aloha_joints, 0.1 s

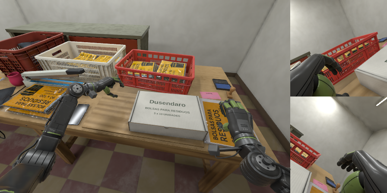R joints 43 68 -68 135 -29 -65 94, 498 -234 962, 79 0 -61, 61 0 79, 71, tips 15 4 124, 21 90 126, 4 90 126, -13 89 121, -27 92 108. L joints 34 33 -8 79 79 -51 -29, 637 261 916, 39 -47 -79, -77 30 -57, 52, tips 15 -13 124, 23 -80 125, 6 -80 125, -10 -41 65, -21 -40 59. Torso joints 368. Base. Head 10 40. Camera 106 14 1346, 75 13 -64, 17 -99 0
[0.602, 0.575, -0.136, 1.384, 1.378, -0.896, -0.504, 0.54, 0.015, -0.013, 0.124, 0.023, -0.080, 0.125, 0.006, -0.080, 0.125, -0.010, -0.041, 0.065, -0.021, -0.040, 0.059, 0.751, 1.182, -1.195, 2.356, -0.500, -1.131, 1.640, 0.74, 0.015, 0.004, 0.124, 0.021, 0.090, 0.126, 0.004, 0.090, 0.126, -0.013, 0.089, 0.121, -0.027, 0.092, 0.108, 0.368, 0.000, 0.000, 0.000, 0.173, 0.698]

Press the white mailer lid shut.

[0.603, 0.574, -0.136, 1.383, 1.377, -0.896, -0.504, 0.54, 0.015, -0.013, 0.124, 0.023, -0.080, 0.125, 0.006, -0.080, 0.125, -0.010, -0.041, 0.066, -0.021, -0.040, 0.059, 0.740, 1.220, -1.180, 2.349, -0.514, -1.107, 1.677, 0.74, 0.015, 0.004, 0.124, 0.021, 0.090, 0.126, 0.004, 0.089, 0.126, -0.013, 0.090, 0.121, -0.027, 0.092, 0.109, 0.368, 0.000, 0.000, 0.000, 0.173, 0.698]
